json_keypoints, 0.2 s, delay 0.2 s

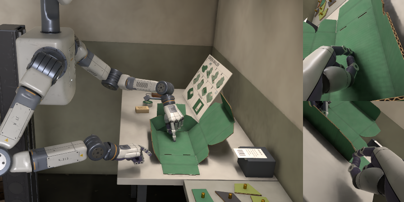R 407 -213 17, 44 21 -88, 80 36 48, 0, tips 32 78 94, 29 110 122, 5 40 64, -10 38 59, -22 38 54. L 571 91 8, 9 -2 -100, -29 95 -5, 0, tips 32 -78 94, 29 -111 121, 5 -40 64, -10 -38 59, -22 -38 55. Base. Camera 348 -1442 745, 7 93 -35, 100 -6 5
{"right": {"points": [354.6, -237.3, 122.5, 399.1, -216.2, 12.6, 415.0, -209.0, 22.3], "thumb": [32.5, 77.7, 94.1], "index": [28.5, 109.6, 121.6], "middle": [5.3, 40.4, 64.2], "ring": [-10.0, 37.6, 58.5], "little": [-21.8, 37.5, 54.5]}, "left": {"points": [560.2, 93.9, 127.7, 568.6, 100.9, 7.8, 574.4, 81.8, 8.7], "thumb": [32.5, -78.3, 94.5], "index": [29.2, -111.4, 121.1], "middle": [5.2, -39.9, 64.2], "ring": [-9.6, -37.7, 58.8], "little": [-21.9, -37.6, 54.7]}, "base": [0.0, 0.0, 0.000]}

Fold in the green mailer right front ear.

{"right": {"points": [400.3, -208.3, 133.5, 433.8, -188.9, 19.5, 450.7, -181.6, 27.4], "index": [28.5, 109.3, 121.2], "ring": [-10.0, 37.6, 58.3], "little": [-22.1, 37.8, 54.7]}, "left": {"points": [560.9, 93.4, 120.2, 568.9, 101.8, 0.3, 575.0, 82.8, 1.1], "thumb": [32.4, -78.3, 94.5], "index": [28.5, -110.0, 121.3], "middle": [5.2, -39.2, 64.5], "ring": [-9.6, -37.8, 59.6], "little": [-21.7, -37.7, 54.6]}}
